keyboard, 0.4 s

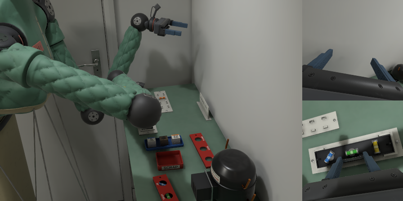R -102 957 1588, 42 90 6, 14 0 -99, 59. L 113 612 1756, 94 11 -31, -31 -3 -95, 110. Camera 986, -2 49 87, 100 5 0

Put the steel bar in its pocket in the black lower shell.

R> s1 z15 L> s1
